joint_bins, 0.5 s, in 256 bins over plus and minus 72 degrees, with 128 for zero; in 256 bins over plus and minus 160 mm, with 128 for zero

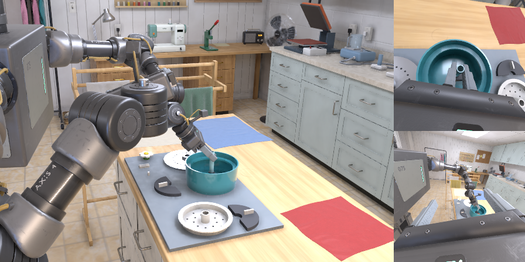R joints 36 64 -4 128 -42 45 -111, 378 -221 500, -4 100 -7, 93 6 36, 110. L joints 85 37 -115 104 -36 -47 -41, 633 241 119, 69 -2 -72, -3 -100 0, 15. Torso joints 861. Base. Camera 372 -1037 713, 15 92 -36, 99 -15 2

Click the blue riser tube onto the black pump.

129 128 127 128 128 128 128 255 127 128 127 126 131 128 126 17 128 128 128 128
